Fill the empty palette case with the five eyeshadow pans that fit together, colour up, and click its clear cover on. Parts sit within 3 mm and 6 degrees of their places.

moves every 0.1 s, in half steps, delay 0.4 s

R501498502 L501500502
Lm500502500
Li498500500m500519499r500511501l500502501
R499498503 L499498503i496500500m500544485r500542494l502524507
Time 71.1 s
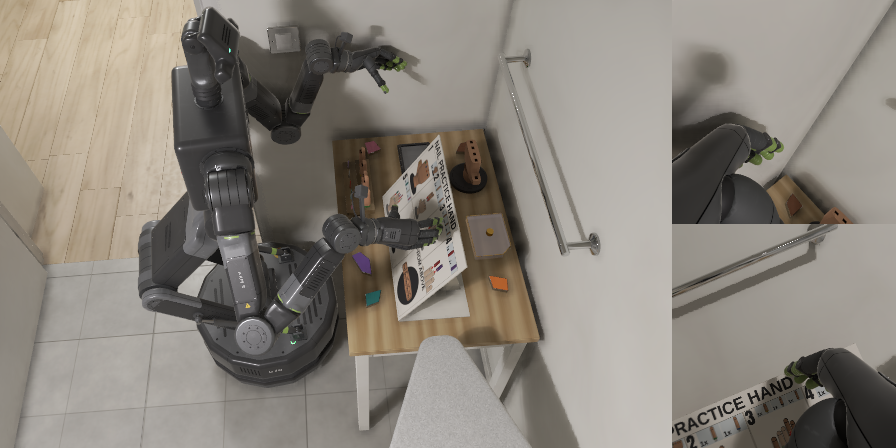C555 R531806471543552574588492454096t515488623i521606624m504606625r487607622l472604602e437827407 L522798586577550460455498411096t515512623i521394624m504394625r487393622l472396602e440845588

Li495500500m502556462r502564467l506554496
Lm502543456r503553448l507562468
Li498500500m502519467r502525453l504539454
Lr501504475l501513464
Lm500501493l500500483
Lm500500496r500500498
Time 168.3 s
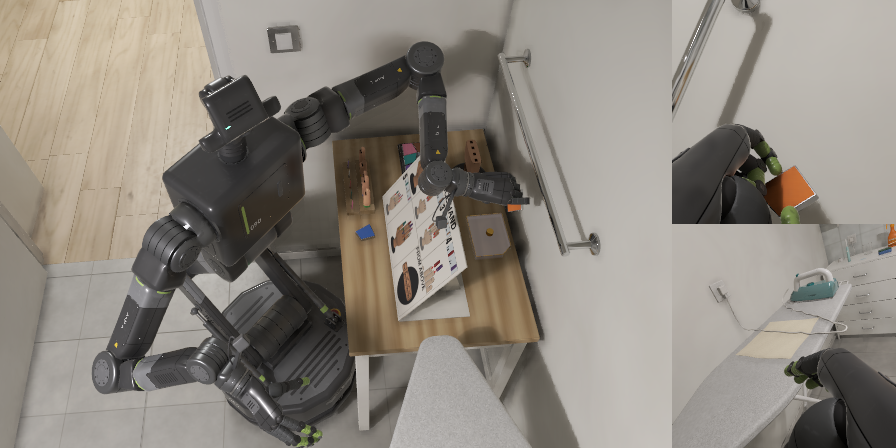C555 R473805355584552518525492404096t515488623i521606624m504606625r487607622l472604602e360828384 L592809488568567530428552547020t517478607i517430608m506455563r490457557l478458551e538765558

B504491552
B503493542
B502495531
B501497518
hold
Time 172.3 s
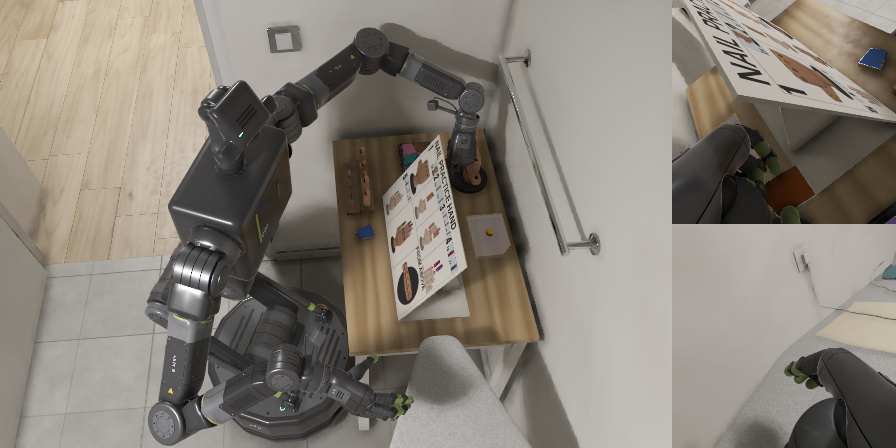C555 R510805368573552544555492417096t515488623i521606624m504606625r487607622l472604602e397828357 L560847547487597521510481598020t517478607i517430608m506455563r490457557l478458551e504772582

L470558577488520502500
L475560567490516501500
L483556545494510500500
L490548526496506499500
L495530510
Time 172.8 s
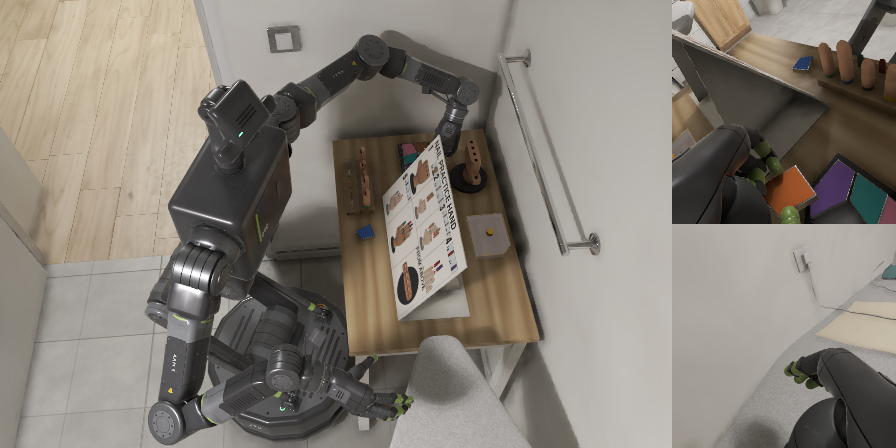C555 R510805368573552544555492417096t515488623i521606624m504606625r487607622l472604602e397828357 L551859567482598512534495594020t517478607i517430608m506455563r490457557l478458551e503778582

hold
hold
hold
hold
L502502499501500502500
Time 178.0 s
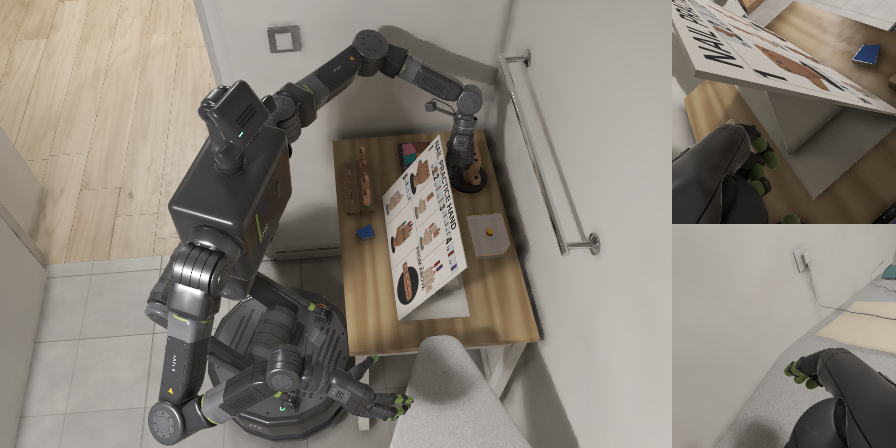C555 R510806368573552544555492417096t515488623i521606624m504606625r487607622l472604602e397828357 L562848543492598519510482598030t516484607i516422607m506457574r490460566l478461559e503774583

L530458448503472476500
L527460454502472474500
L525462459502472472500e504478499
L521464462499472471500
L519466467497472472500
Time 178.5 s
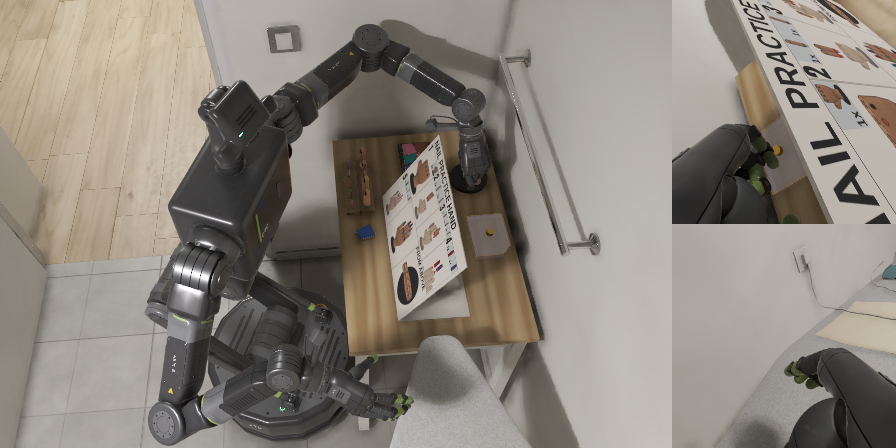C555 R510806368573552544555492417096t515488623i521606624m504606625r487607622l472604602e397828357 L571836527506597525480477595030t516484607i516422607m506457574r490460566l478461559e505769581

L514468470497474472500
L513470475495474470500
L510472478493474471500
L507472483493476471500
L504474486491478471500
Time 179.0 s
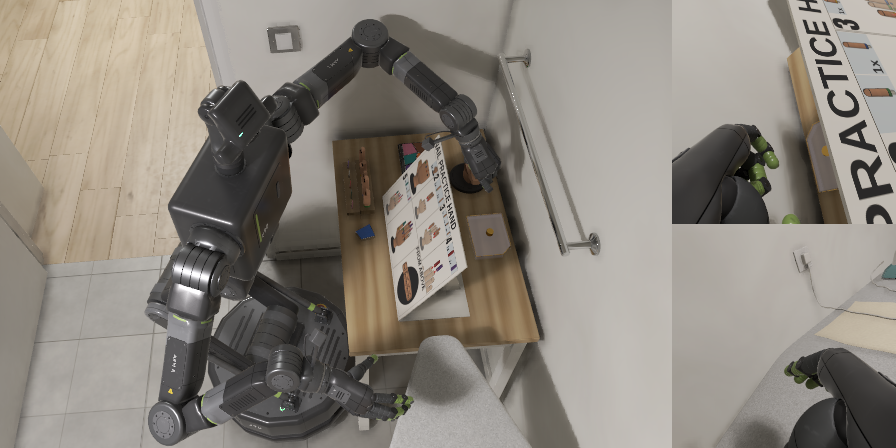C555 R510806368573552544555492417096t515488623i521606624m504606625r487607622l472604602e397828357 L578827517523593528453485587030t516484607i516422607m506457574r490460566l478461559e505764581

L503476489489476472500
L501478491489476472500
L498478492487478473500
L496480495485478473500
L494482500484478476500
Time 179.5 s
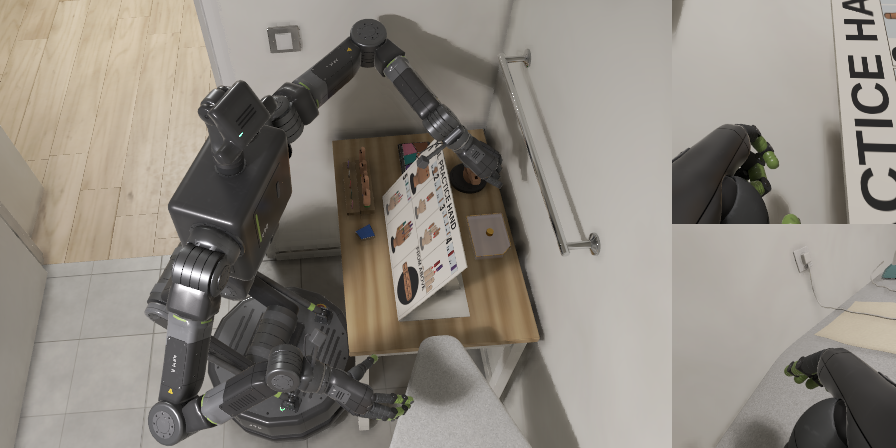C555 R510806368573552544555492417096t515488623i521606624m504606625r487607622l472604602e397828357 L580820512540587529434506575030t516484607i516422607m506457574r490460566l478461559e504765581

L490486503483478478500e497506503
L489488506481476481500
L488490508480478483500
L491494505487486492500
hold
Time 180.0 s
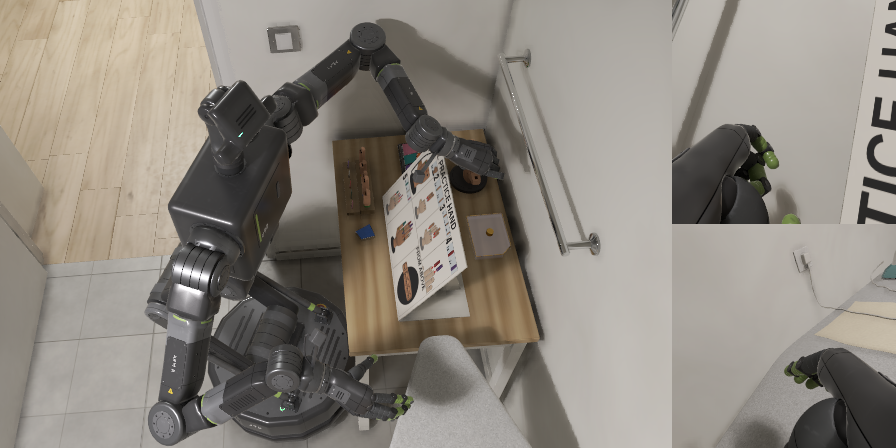C555 R510806368573552544555492417096t515488623i521606624m504606625r487607622l472604602e397828357 L580815511553580527425530558030t516484607i516422607m506457574r490460566l478461559e503768583

L502498499
L502500499502500499500
hold
hold
B500502496
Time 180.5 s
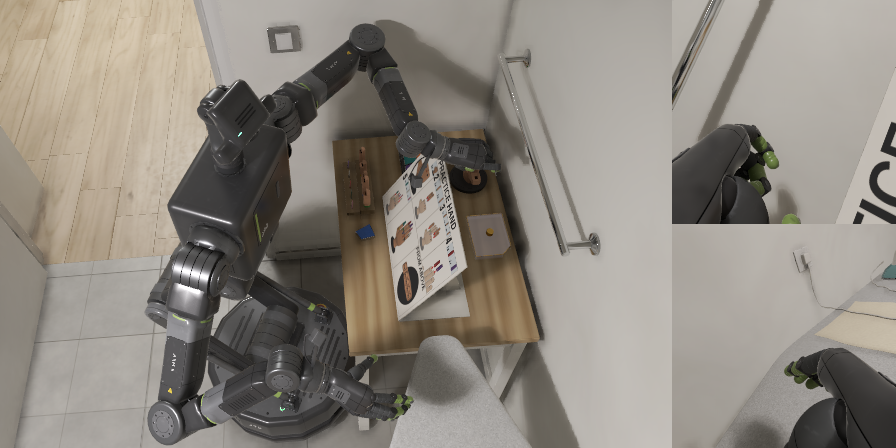C555 R510806368573552544555492417096t515488623i521606624m504606625r487607622l472604602e397827357 L578813512557578525422543544030t516484607i516422607m506457574r490460566l478461559e503770583

B501508485
B502517468
B504526451
B505533438
B506536433
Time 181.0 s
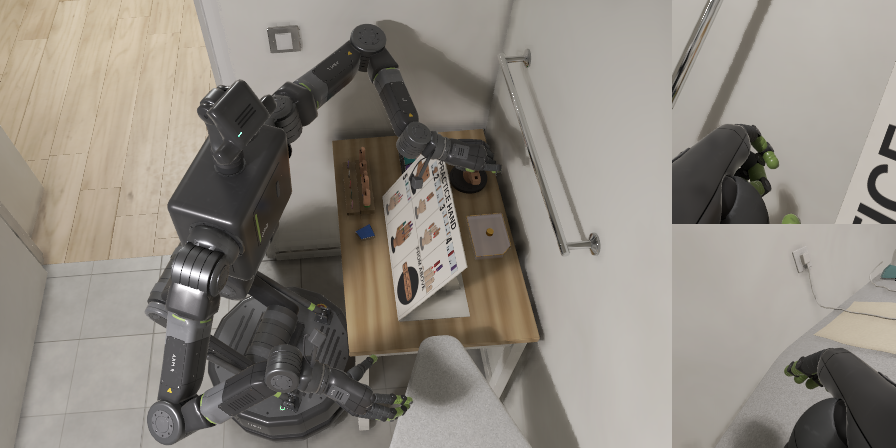C555 R510806368574552543555492417096t515488623i521606624m504606625r487607622l472604602e396827358 L579813511558578525422543545030t516484607i516422607m506457574r490460566l478461559e503770583

B506537430
B506536432
B506532439
B504525453
B503517468
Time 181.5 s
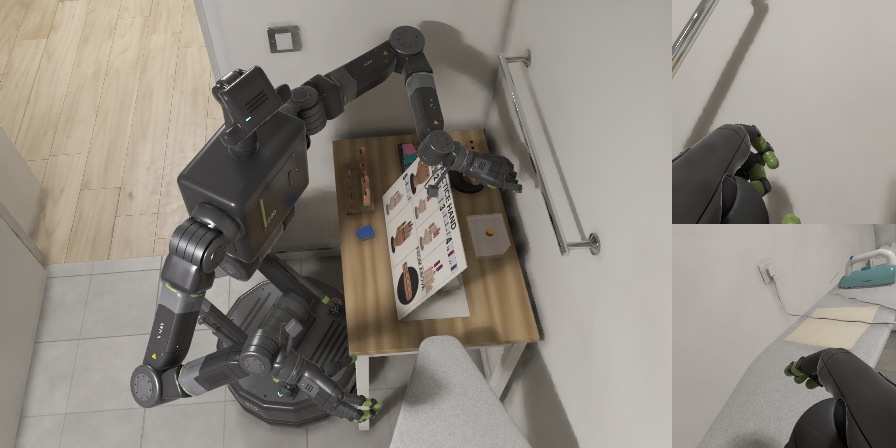C555 R495805367581552528537492407096t515488623i521606624m504606625r487607622l472604602e383827377 L591813494562578513432543560030t516484607i516422607m506457574r490460566l478461559e528770580

B501507485
hold
hold
hold
hold
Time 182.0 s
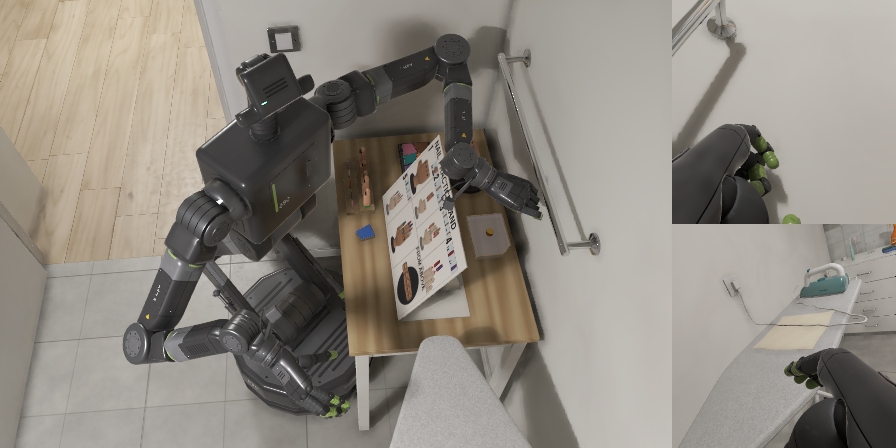C555 R483805369584552513520492402096t515488623i521606624m504606625r487607622l472604602e373827400 L600814476563578502444543571030t516484607i516422607m506457574r490460566l478461559e556770570

hold
hold
hold
hold
L493502511494488508500
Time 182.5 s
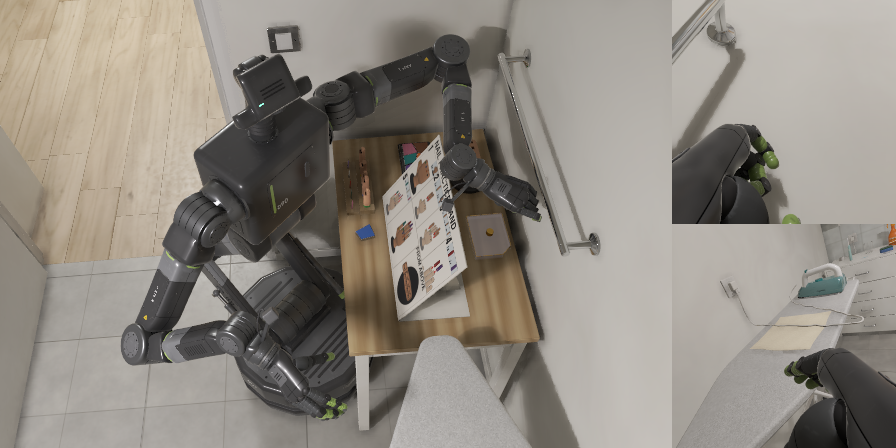C555 R482806368584552513520492402096t515488623i521606624m504606625r487607622l472604602e373827400 L599813475563578502444543571030t516484607i516422607m506457574r490460566l478461559e556770570

L486506523489476518500
L484508528486470523500
L484508528488470523500
L485508526490468520500
L487508525490466520500
L489508525492466520500
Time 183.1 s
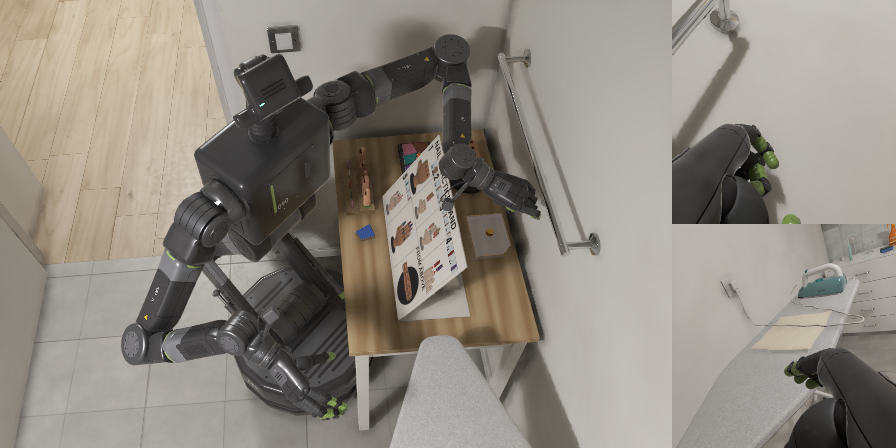C555 R483806368584552513520492402096t515488623i521606624m504606625r487607622l472604602e373827400 L598814478558581504436542564030t516484607i516422607m506457574r490460566l478461559e556770570

L491508526491466518500
L491510526491464518500
L493510525492464515500e506496486
L493512523492464515500e506496486
L491512524492464513500e505498488
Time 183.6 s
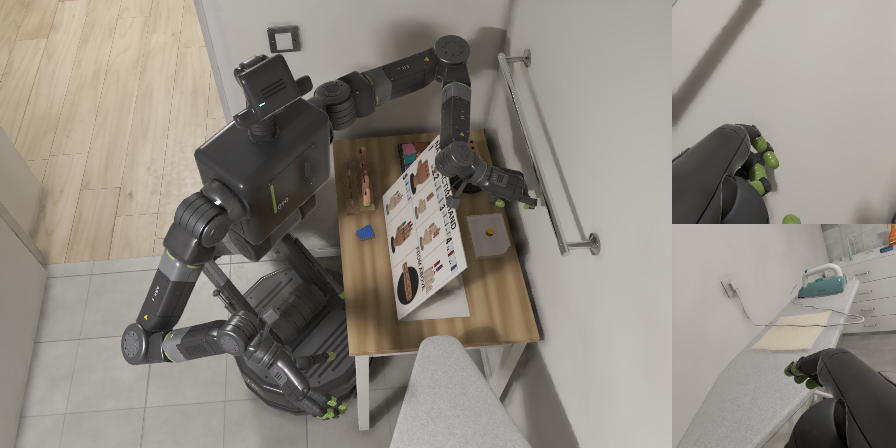C555 R482806368584552513520492402096t515488623i521606624m504606625r487607622l472604602e373827400 L594817485540591509414534539030t516484607i516422607m506457574r490460566l478461559e557770569

L491514524494462513500e506500487
L491514526494462513500e505502490
L493516525493462511500e504504492
L493518525493462511500e503504491
L493520523494462508500
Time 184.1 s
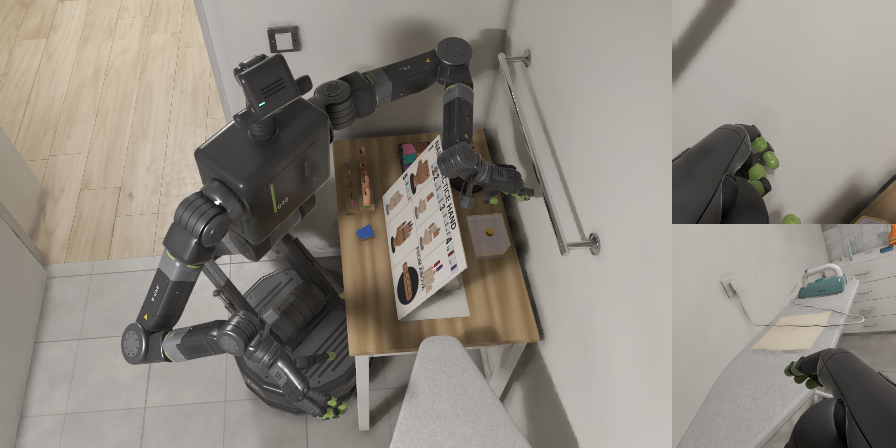C555 R483805368584552513520492402096t515488623i521606624m504606625r487607622l472604602e373827401 L591820492524596512403523507030t516484607i516422607m506457574r490460566l478461559e558770567

L493524525494460508500
L495522525494460506500
L495526525494462506500
L497528522494462506500
L500532519494462506500
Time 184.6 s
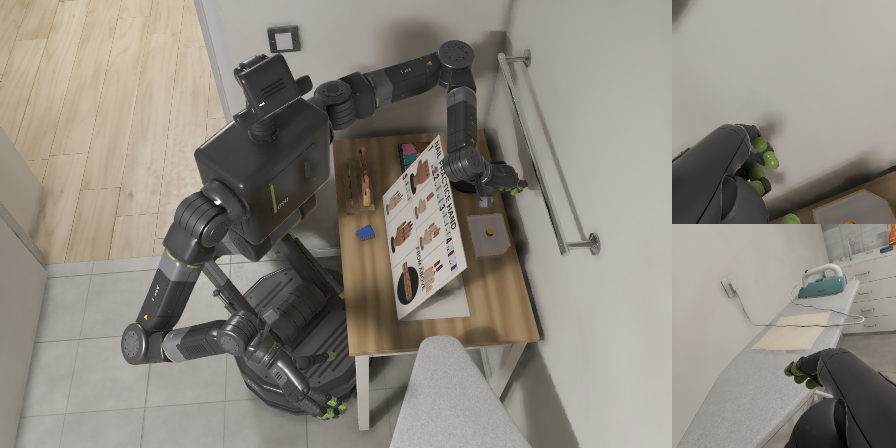C555 R483806368584552513520492402096t515488623i521606624m504606625r487607622l472604602e373827400 L588825498510599511405513472030t516484607i516422607m506457574r490460566l478461559e559771564

L502536518493462504500
L502544514493462504500
L505548509493462504500
L506554504495462504500e507516477
L505560496496464501500e509518470
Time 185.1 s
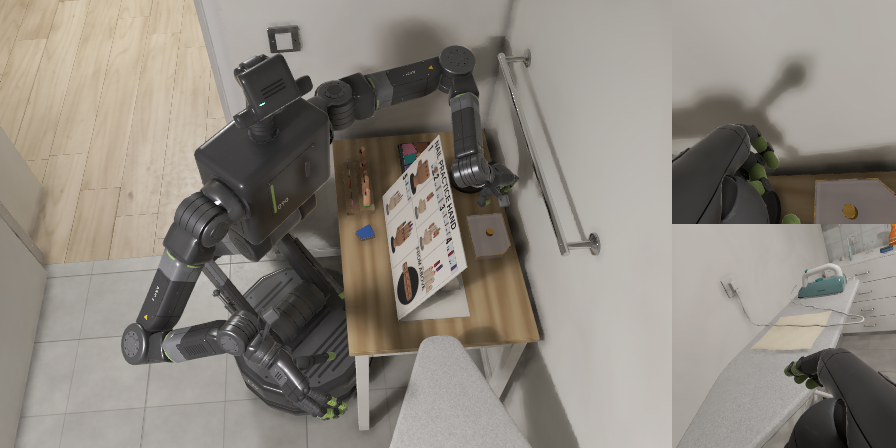C555 R483805368584552513520492402096t515488623i521606624m504606625r487607622l472604602e373827400 L587832504502600507420506441030t516484607i516422607m506457574r490460566l478461559e559774563

L505568490497464499500e511526461
L503576484499466498500e510536453
L503578482499470498500e508538451
L501572485499478498500
L499554492499488498500
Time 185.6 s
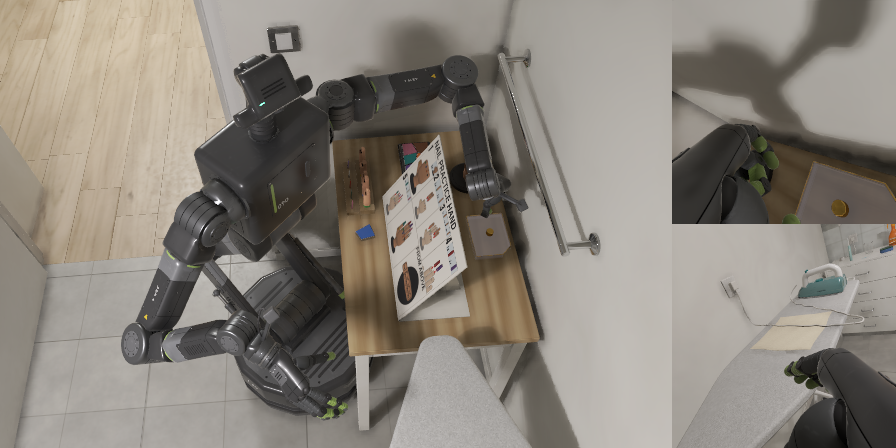C555 R483805368584552513520492402096t515488623i521606624m504606625r487607622l472604602e373827400 L588846506497600501444500417030t516484607i516422607m506457574r490460566l478461559e561778558

L499530498
hold
L500498500
hold
hold
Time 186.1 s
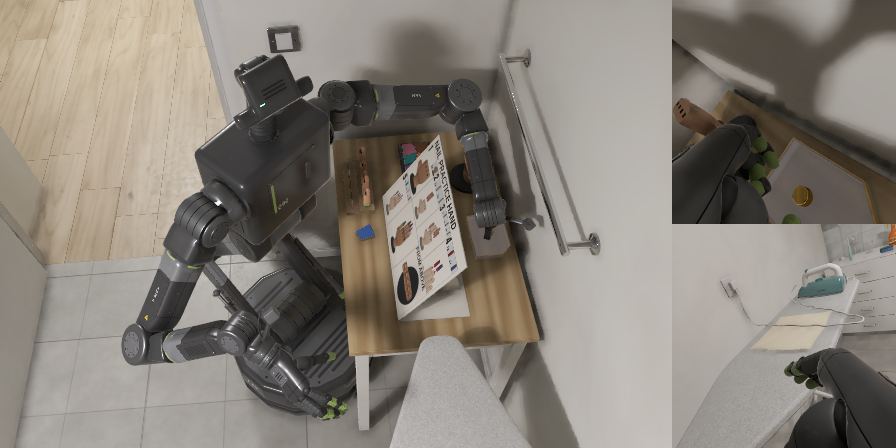C555 R483806368584552513520492402096t515488623i521606624m504606625r487607622l472604602e373828400 L589864502498600500464500407030t516484607i516422607m506457574r490460566l478461559e562787548

hold
hold
L502498499
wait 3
L499504503t501495499i501505500
L498510507500498500500
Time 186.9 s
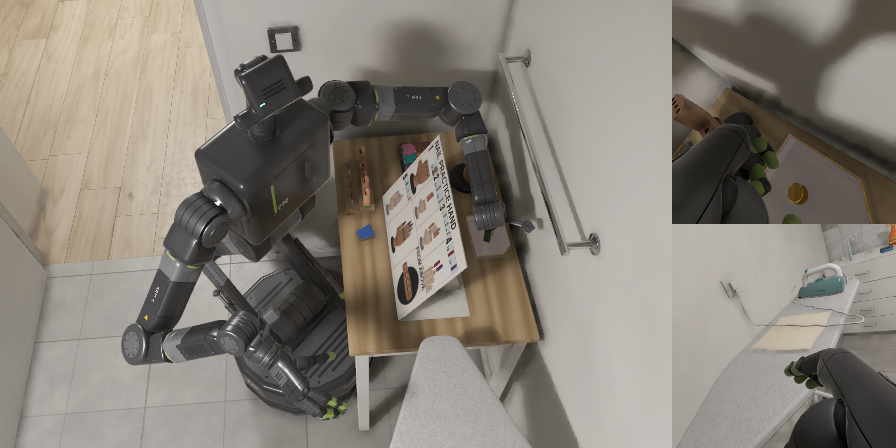C555 R483806368584552513520492402096t515488623i521606624m504606625r487607622l472604602e373828400 L589866502499600500465500406030t516484607i516422607m506457574r490460566l478461559e562788547

L497514509
L496518508t500497500i500504500
L497530505t500499500i500502500
L499536503t500501500
L500528500i500501500
L500516500t500497499i500505499m500500499r500499499l501500499
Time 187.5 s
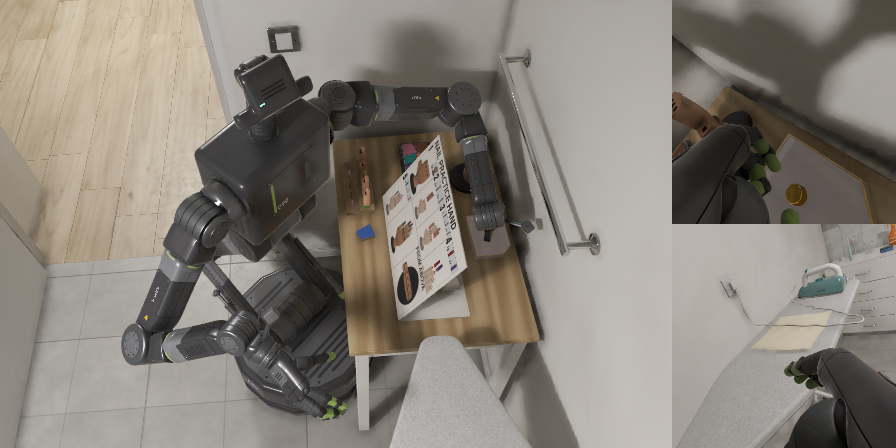C555 R483806368584552513520492402096t515488623i521606624m504606625r487607622l472604602e373828400 L589867503499600500465500406023t516480606i517426607m506457574r490460566l478461559e562789548

L500506500t500501500i500501500m500499500r500499500l501500500
Lt500496499i500504499m500500499r500500499l501500499
Lt500499501i499498501m500500501r500500501l500500501
hold
hold
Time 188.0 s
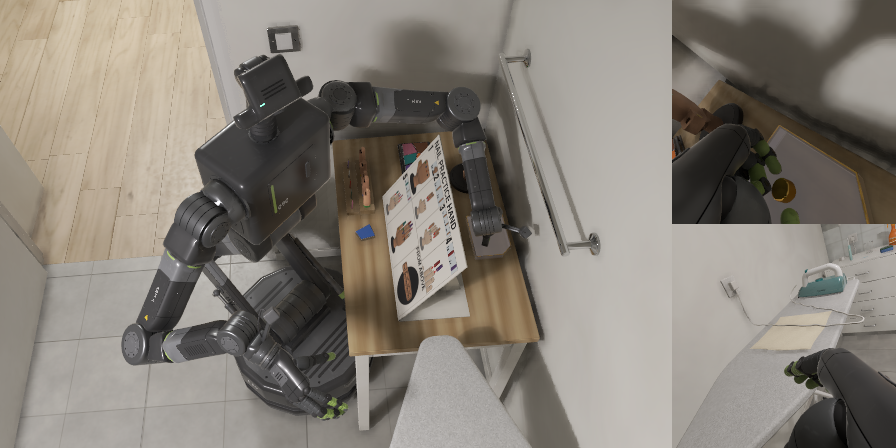C555 R483806368584552513520492402096t515488623i521606624m504606625r487607622l472604602e373828400 L589874503499600500465500406021t516479606i517430607m506457574r490460566l478461559e561792546

Lt501496500i501505500
Lt501495500i501505500
Li501505500
Li500505500
Lt500498500i500505500
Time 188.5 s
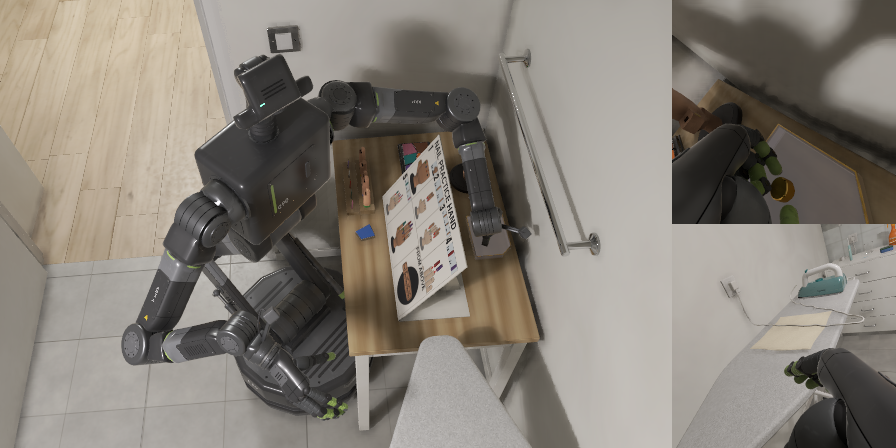C555 R483806368584552513520492402096t515488623i521606624m504606625r487607622l472604602e373828400 L589875503499600500465500406019t516477606i517430608m506457574r490460566l479460560e561792546

Li500505500
Lt500497500i500505500
Lt500499499i500502499
Lt501495498i501505497m500500497r500500497l500500498
Lt501492496i502508495
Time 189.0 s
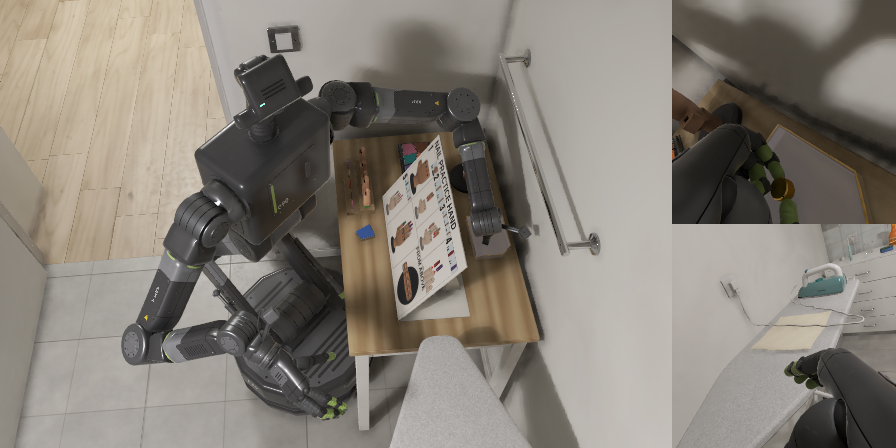C555 R483806368584552513520492402096t515488623i521606624m504606625r487607622l472604602e373828400 L589875503499600500465500406010t517472607i518437608m506457574r490460566l479460560e561792546

Lt501491496i502509495m500500497r500500497l501500497
Lt501490496i502511495m500500497r500500497
Lm500500497r500500497l501499498
Lm500500497l501500498
Lm500500497r500500497l500500498
L500494500
L499474498497502499500m500500497r500499497l500500498
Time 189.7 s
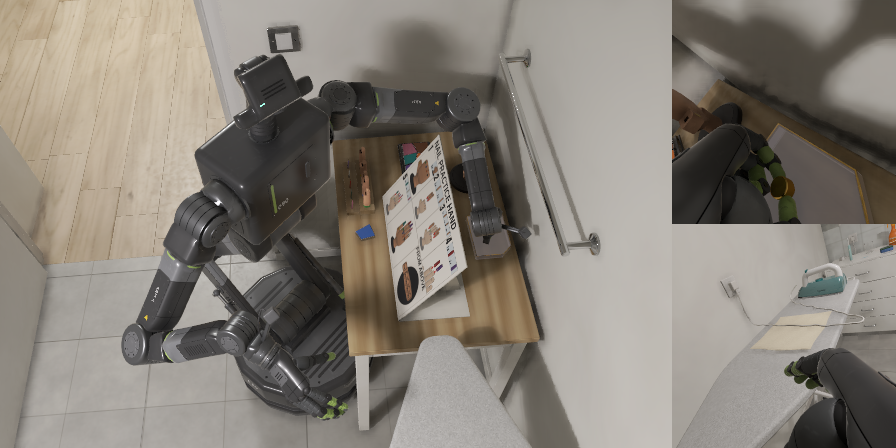C555 R483806368584552513520492402096t515488623i521606624m504606625r487607622l472604602e373828400 L589875503499600500465500406006t518469606i518439608m506456570r490460562l479460557e561792546

L499448496495502497500
L498426494491504497500m500500497r500499498l500499498e503460528
L497414490488508495500
L496404487483510493500
L495402483482512489500m500499499r500499499l500499499
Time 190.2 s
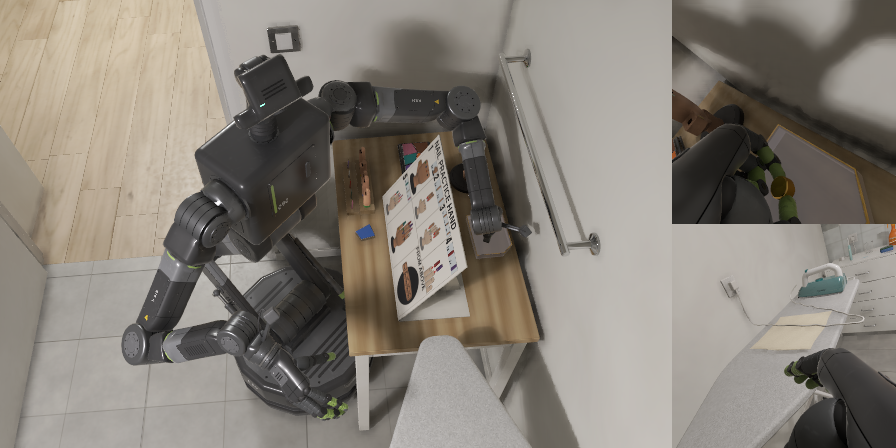C555 R483806368584552513520492402096t515488623i521606624m504606625r487607622l472604602e373828400 L589872503499600499465499406006t518469606i518439608m506456566r490459559l479460554e562792547

L491402480478514484500
L488404476479516480500
L488414475480516477500r499499499
L487426473481516474500e493476523
L485432473482516470500e493478519
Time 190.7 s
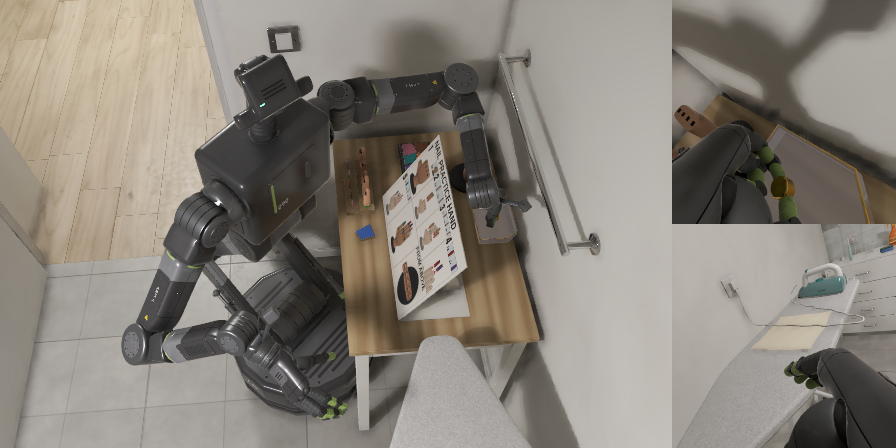C555 R483806368584552513520492402096t515488623i521606624m504606625r487607622l472604602e373828400 L588849499506599486457490411006t518469606i518439608m506456563r490458557l478459552e561782556

L483432472485516467500
L480428469485516467500
L476422466486516469500
L475412462486516469500
L474406458484516469500
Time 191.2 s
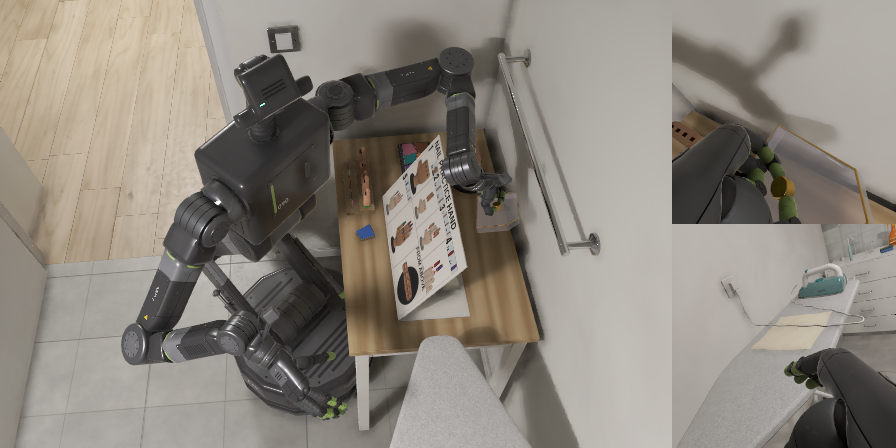C555 R483805368584552513520492402096t515488623i521606624m504606625r487607622l472604602e373828400 L585828492525591467441487420006t518469606i518439608m506455563r490457556l478458551e559775564

L480404458485516471500e506474479
L487408460488514476500e507468481
L500426468495512483500
L509444476498510488500
L509474489500506494500
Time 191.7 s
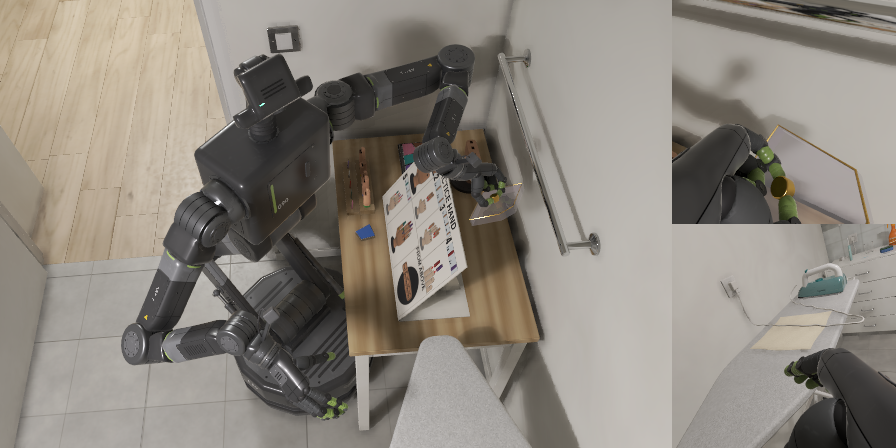C555 R483806368584552513520492402096t515488623i521606624m504606625r487607622l472604602e373828400 L580806482542576451428495431006t518469606i518439608m506455563r489457556l478458551e559772563

hold
hold
hold
hold
hold
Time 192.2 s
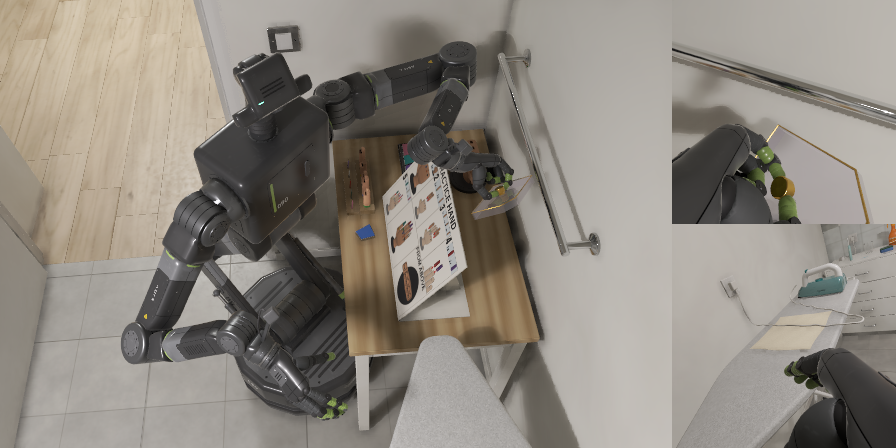C555 R482806368584552513520492402096t515488623i521606624m504606625r487607622l472604602e373827401 L580791475547569444422502437006t518469606i518439608m506455563r489457556l478458551e560767559

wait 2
B500499503
L500500500 B498494510
L500500500 B496488521
B494481534
B493475545
B492469554
B491465562
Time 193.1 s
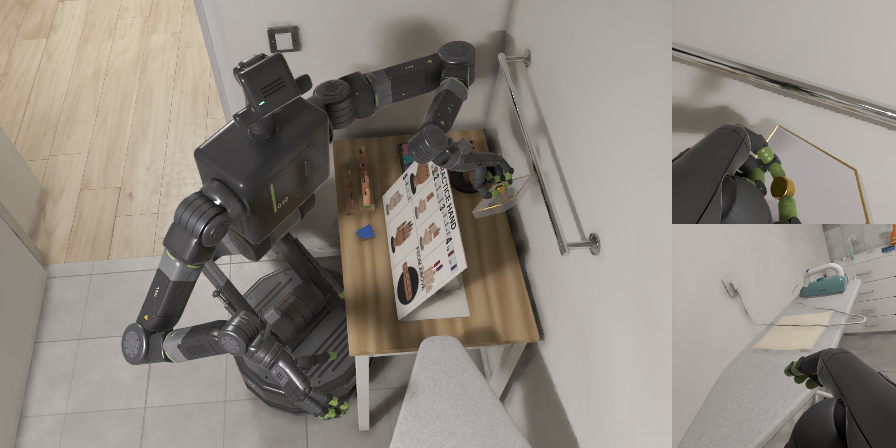C555 R484805368584552514521492403096t515488623i521606624m504606625r487607622l472604602e373827400 L580792477547569445423502436006t518469606i518439608m506455563r489457556l478458551e559767560

B491461569
B490458576
B489455580
B489455580
B489454581
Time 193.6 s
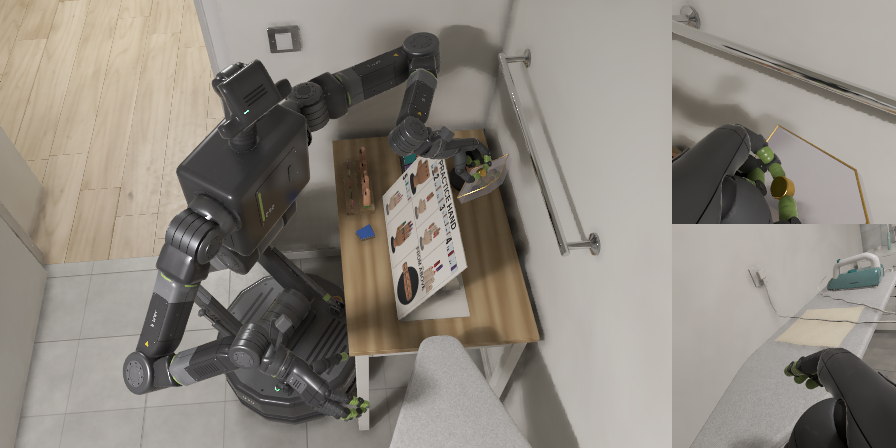C555 R492805368581552528537492407096t515488623i521606624m504606625r487607622l472604602e379827381 L569792491556569453435502424006t518469606i518439608m506455563r489457556l478458551e535767570

B490455580
B490457577
B490459572
B490463565
B492469556
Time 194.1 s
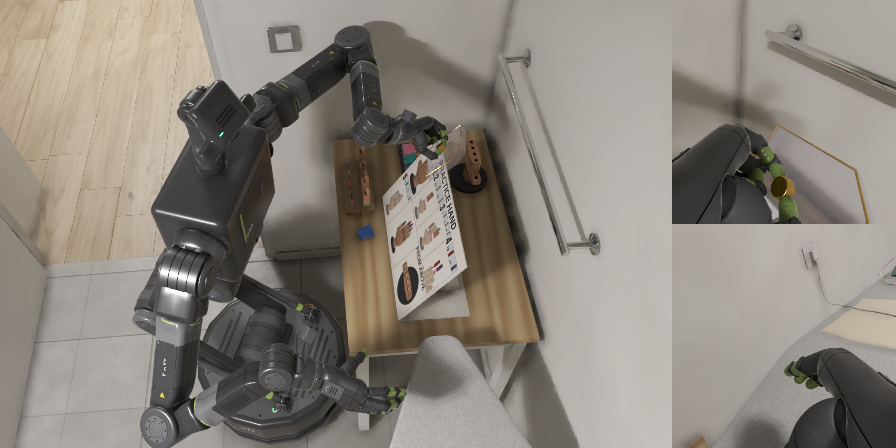C555 R508805372570552550562492422096t515488623i521606624m504606625r487607622l472604602e396827352 L546791512567568471459502409006t518469606i518439608m506455563r489457556l478458551e491767578

B493474547
B494479537
B496486525
B498492514
hold
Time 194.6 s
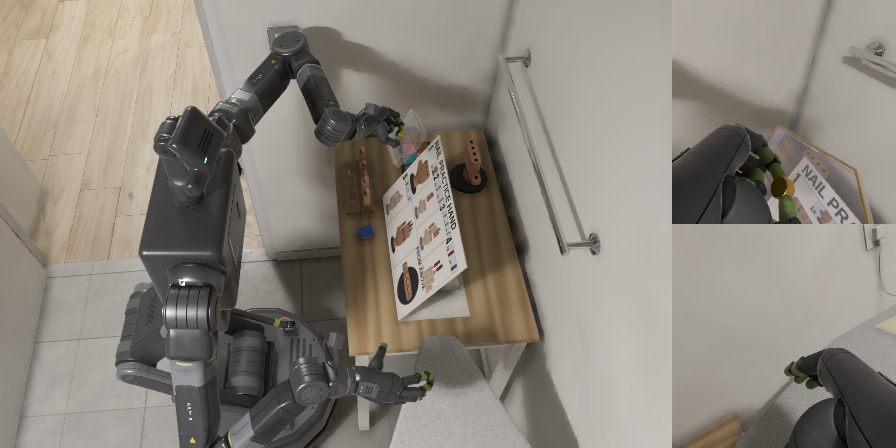C555 R520806378555552566579492440096t515488623i521606624m504606625r487607622l472604602e416827332 L523791523572568489483502402006t518469606i518439608m506455563r489457556l478458551e453767574

hold
hold
hold
hold
L515508514501500508500
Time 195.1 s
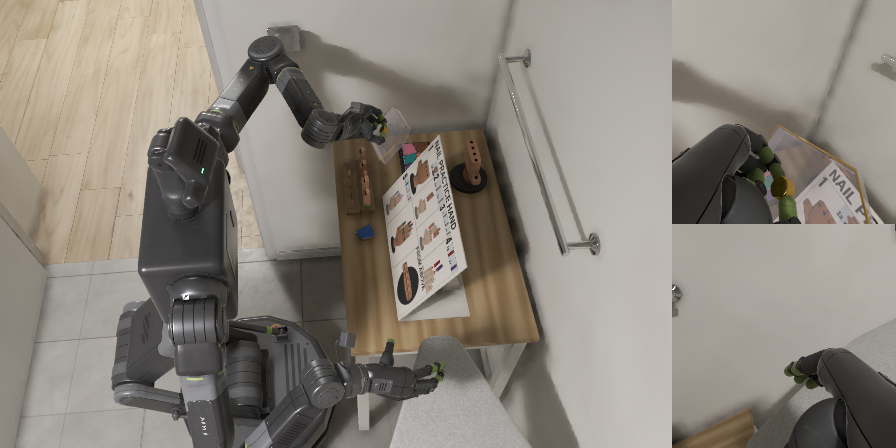C555 R524806381549552570584492447096t515488623i521606624m504606625r487607622l472604602e425827326 L515791526573569495491502400006t518469606i518439608m506455563r489457556l478458551e440767571

L530520535501500516500
L545532555502500527500
L550540570502500533500
L548548583503500535500
L540552592505500536500
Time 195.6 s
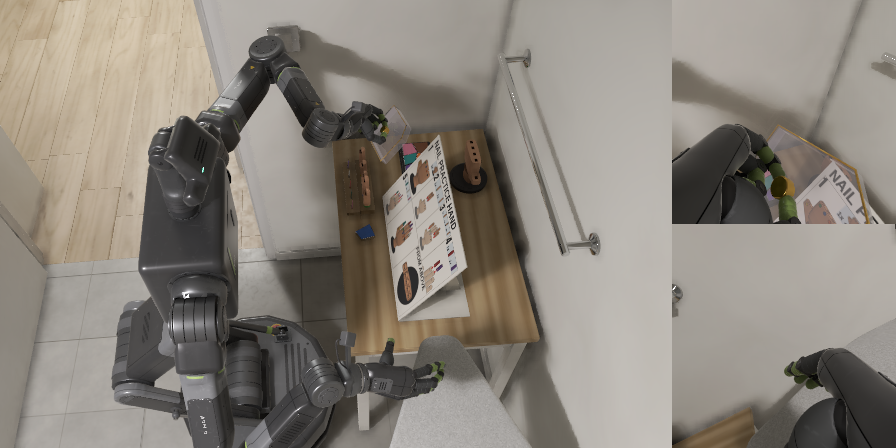C555 R524805382549552570584492446096t515488623i521606624m504606625r487607622l472604602e424827326 L516792528571570495491502400006t518469606i518439608m506455563r489457556l478458551e440767571

L528552594505500534500e498500501
L521552592503502530500
L517560587502506527500t500492496i502512494l500500499
L517572579501510523500
L519582567502512518500
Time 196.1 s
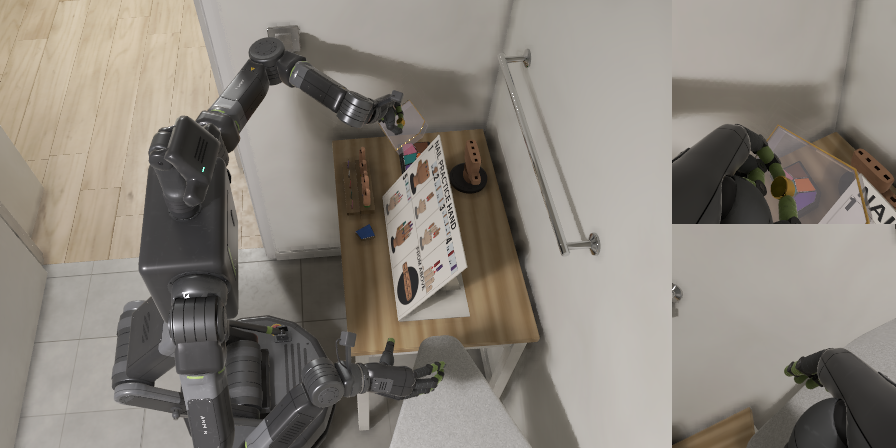C555 R524806382549552570584492446096t515488623i521606624m504606625r487607622l472604602e424827326 L527804546549587497491502400006t518469606i518439608m506455563r489457556l478458551e440769571

L521590560501514516500
L523596552500516513500e515522493
L521600546499516511500
L520606538501518510500
L519608527503518510500
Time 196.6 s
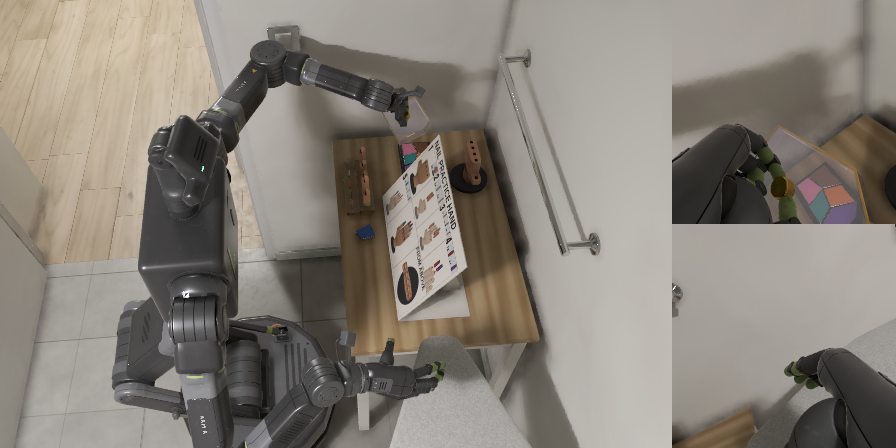C555 R524806382549552570584492446096t515488623i521606624m504606625r487607622l472604602e424827326 L531822568527596496484500401006t518469606i518439608m506455563r489457556l478458551e440772572

L518606515502518508500
L516600505504516505500e532538475
L512580498503510503500e526530477
L507560496e521524481
L501532496
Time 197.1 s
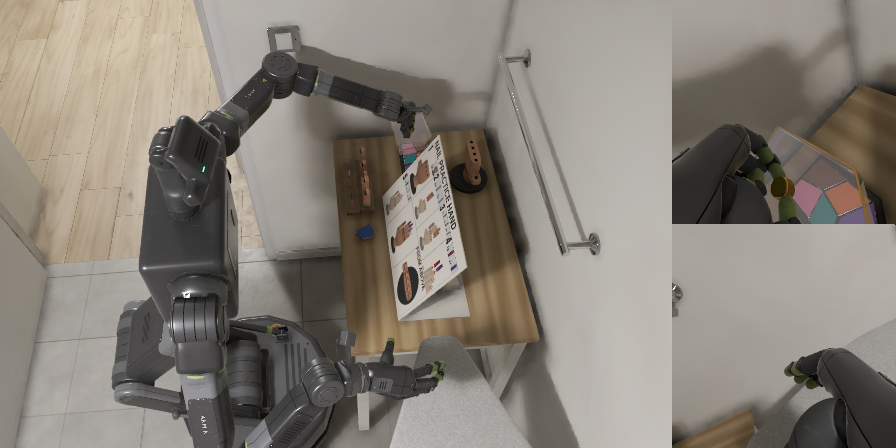C555 R524805382549552570584492446096t515488623i521606624m504606625r487607622l472604602e424827326 L536848579516599493470498405006t518469606i518439608m506455563r489457556l478458551e445780568

L499510498
hold
hold
L499496498
L501498497503502501500
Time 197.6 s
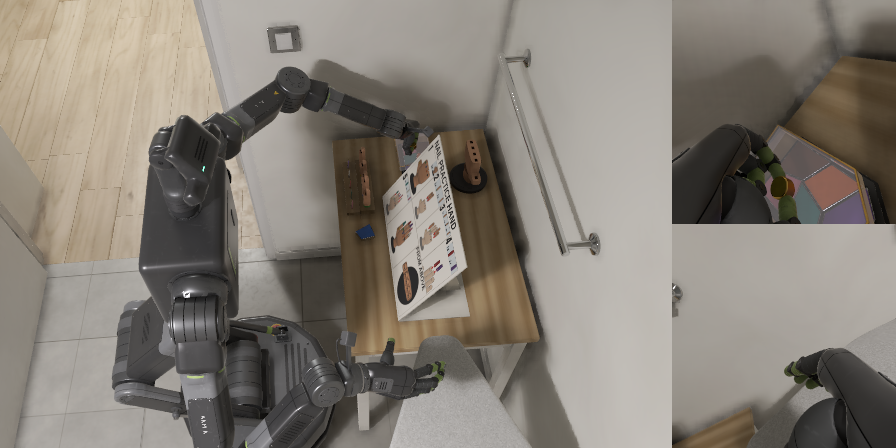C555 R524806382549552570584492446096t515488623i521606624m504606625r487607622l472604602e424827326 L539867580512599493463498407006t518469606i518439608m506455563r489457556l478458551e451787563

L506500498
L506502500501502502500
L503506501
L500508500
L499510498
